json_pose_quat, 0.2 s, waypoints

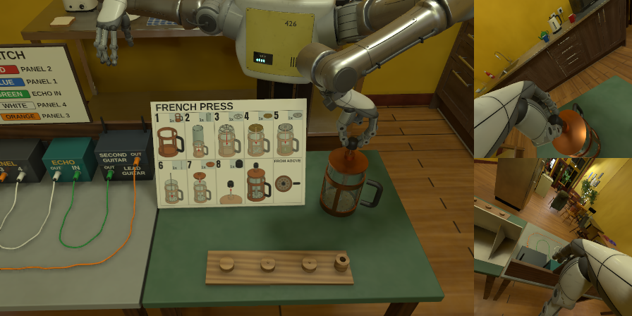R 383 -412 325, 0 0 -100, 100 0 0, 104, tips 9 -10 133, 25 112 135, 7 113 135, -11 113 131. L 501 274 234, 1 0 -100, 40 -92 0, 19, tips 16 -34 134, 26 -67 135, 6 -70 134, -11 -47 60. Base. Camera 1242 218 803, -71 -23 -67, -30 95 -2
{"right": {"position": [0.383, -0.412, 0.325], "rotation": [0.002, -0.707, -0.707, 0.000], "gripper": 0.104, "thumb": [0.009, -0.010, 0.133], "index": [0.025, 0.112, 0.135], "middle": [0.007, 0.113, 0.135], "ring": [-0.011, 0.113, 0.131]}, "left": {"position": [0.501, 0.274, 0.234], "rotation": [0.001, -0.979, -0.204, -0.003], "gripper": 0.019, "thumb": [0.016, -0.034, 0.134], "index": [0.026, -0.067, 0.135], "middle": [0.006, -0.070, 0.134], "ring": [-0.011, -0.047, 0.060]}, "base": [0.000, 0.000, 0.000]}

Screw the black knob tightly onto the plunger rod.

{"right": {"position": [0.382, -0.412, 0.325], "rotation": [0.001, -0.707, -0.707, 0.000]}, "left": {"position": [0.501, 0.275, 0.234], "rotation": [-0.001, -0.901, -0.433, -0.005], "gripper": 0.003, "thumb": [0.014, -0.065, 0.120], "index": [0.023, -0.053, 0.130], "middle": [0.006, -0.053, 0.127]}, "base": [0.000, 0.000, 0.001]}
